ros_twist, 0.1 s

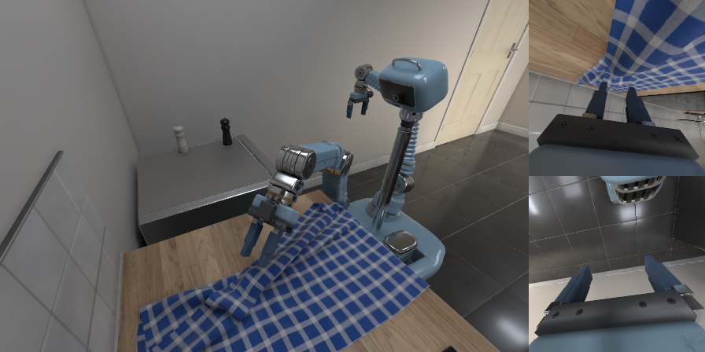R 424 -202 931, 0 0 -100, 0 100 0, 94. L -257 701 982, -36 64 -68, -87 -49 0, 35. Camera -575 806 1405, 77 -33 -55, -41 -91 -4

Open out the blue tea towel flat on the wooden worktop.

right_twist: {linear: {x: 0.000, y: 0.000, z: 0.000}, angular: {x: 0.00, y: 0.00, z: 0.00}}
right_gripper: {position: 0.094}
left_twist: {linear: {x: 0.104, y: -0.157, z: 0.017}, angular: {x: -0.52, y: -0.29, z: -0.06}}
left_gripper: {position: 0.034}
